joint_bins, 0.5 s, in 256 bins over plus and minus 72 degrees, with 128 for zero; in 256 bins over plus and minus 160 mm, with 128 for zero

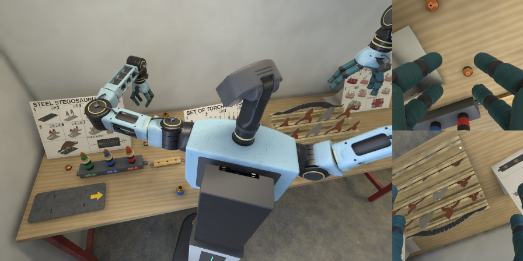R joints 8 139 25 86 143 -116 -72, 330 -339 532, 0 0 -100, 0 100 0, 112, tips 19 -66 131, 19 66 131, -19 66 131, -19 -66 131. L joints 76 93 -67 100 -88 98 -82, 391 505 213, 0 0 -100, 1 -100 0, 30, tips 19 23 131, 19 -23 131, -19 -23 131, -19 23 131. Torso joints 776. Base. Camera -376 74 922, 67 12 -74, 23 -97 5

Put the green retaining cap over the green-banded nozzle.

126 129 129 127 128 129 128 255 128 128 128 128 128 128 128 128 128 128 128 128 128 115 130 133 126 130 144 88 128 132 129 128 124 128 128 125 128 128 132 128 128 128 128 128
